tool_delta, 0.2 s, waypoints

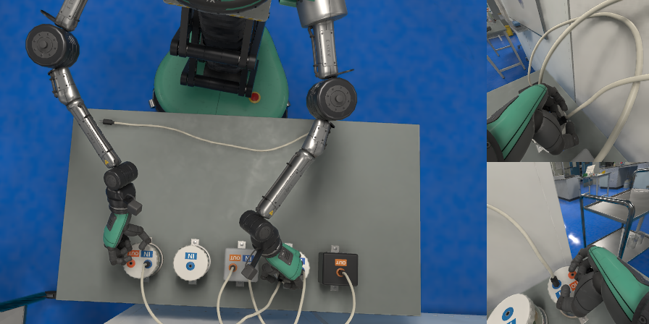R -240 1329 -29, 48 69 -55, -75 -1 -66, 14, tips 17 26 106, 17 68 107, 6 43 75, -10 40 66, -22 39 60. L 110 1335 -100, -17 87 -47, -94 0 34, 11, tips 18 -28 107, 17 -66 108, 6 -43 74, -10 -41 66, -21 -39 59. Base. Camera 1474, 2 99 15, 100 -2 0

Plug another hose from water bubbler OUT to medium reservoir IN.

R500500500500500500499t500499500i500500500m500500500r500500501l500500500 L499500499500500500499t500500500i500500500m500500500r500500499l501500499 B500500500
